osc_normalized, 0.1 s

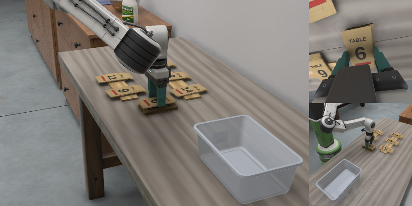R 676 -11 838, 0 0 -100, 0 -100 0, 65. Base. Camera 113 -1283 1498, 36 82 -44, 92 -40 0

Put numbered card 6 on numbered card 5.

[0.000, -0.006, -0.015, 0.000, 0.000, 0.000, -0.34, 0.000, 0.000, 0.000]
